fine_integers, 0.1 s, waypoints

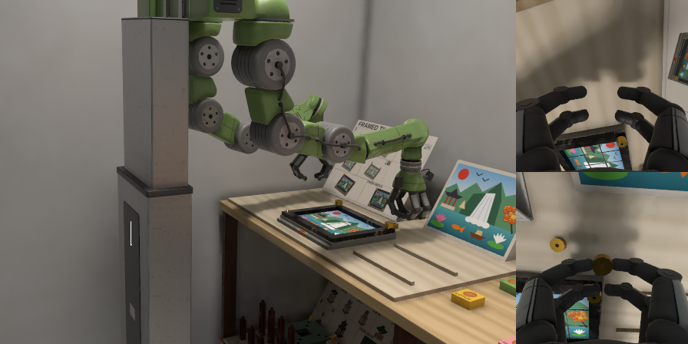R 606 -138 65, 2 0 -100, 8 -100 0, 20, tips 19 -17 130, 18 19 130, -18 10 126, -18 -10 126. L 537 280 94, 0 0 -100, 97 -26 0, 38, tips 19 27 131, 18 -27 131, -18 -26 130, -18 27 130. Base. Camera -560 -1414 581, 45 86 -22, 89 -46 3
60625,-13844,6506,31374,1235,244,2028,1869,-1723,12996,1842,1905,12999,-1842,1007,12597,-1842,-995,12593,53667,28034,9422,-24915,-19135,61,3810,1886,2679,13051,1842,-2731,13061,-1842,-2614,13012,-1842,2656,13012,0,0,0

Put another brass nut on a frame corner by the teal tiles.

46143,-11361,8862,28444,-13354,73,562,1877,-1236,12809,1842,1155,12728,-1842,1191,12791,-1842,-1186,12787,53581,28071,9409,-24989,-19050,-58,3815,1789,2762,13053,1842,-2713,13057,-1842,-2622,12999,-1842,2679,13021,-4,-9,0
